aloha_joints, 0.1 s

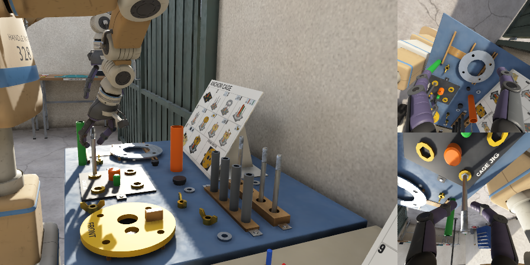R joints 101 0 -119 105 -32 11 -14, 245 52 112, -25 41 -88, -86 -52 0, 26, tips 0 -22 146, 0 21 146. L joints 131 46 -122 131 -71 20 21, 306 300 221, 0 0 -100, 86 50 0, 126, tips 0 75 146, 0 -74 147. Torso joints 548. Base. Camera 182 -869 367, 38 89 -24, 92 -38 3
[2.294, 0.799, -2.126, 2.284, -1.246, 0.348, 0.361, 1.00, 0.000, 0.075, 0.146, 0.000, -0.074, 0.147, 1.763, -0.006, -2.071, 1.828, -0.556, 0.194, -0.251, 0.21, 0.000, -0.022, 0.146, 0.000, 0.021, 0.146, 0.548, 0.000, 0.000, 0.000]

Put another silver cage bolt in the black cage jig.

[2.297, 0.800, -2.125, 2.284, -1.248, 0.351, 0.361, 1.00, 0.000, 0.075, 0.146, 0.000, -0.074, 0.147, 1.834, 0.004, -2.046, 1.867, -0.553, 0.230, -0.198, 0.21, 0.000, -0.021, 0.146, 0.000, 0.022, 0.146, 0.547, 0.000, 0.000, 0.000]
